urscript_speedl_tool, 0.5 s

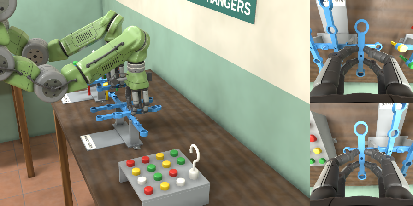R -63 596 1252, 0 100 0, -38 0 93, 6, tips 19 -10 144, 18 12 145, -18 12 145, -18 -11 145. L -161 596 1493, 0 100 0, -38 0 93, 6, tips 18 10 144, 18 -12 145, -18 -12 145, -18 10 145. Base. Camera 1584, 0 41 91, 100 0 0

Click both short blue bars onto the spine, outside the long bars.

speedl(in_tool([-0.005, 0.002, 0.010, 0.00, 0.00, 0.00]), a=5) # right
rq_move(255) # right
set_thumb([0.000, 0.000, 0.000]) # right
set_index([0.000, 0.000, 0.000]) # right
set_middle([0.000, 0.000, 0.000]) # right
set_ring([0.000, 0.000, 0.000]) # right
speedl(in_tool([-0.005, 0.003, 0.019, 0.00, 0.01, -0.01]), a=5) # left
rq_move(255) # left
set_thumb([0.000, 0.000, 0.000]) # left
set_index([0.000, 0.000, 0.000]) # left
set_middle([0.000, 0.000, 0.000]) # left
set_ring([0.000, 0.000, 0.000]) # left
set_base([-0.001, 0.000, 0.000])
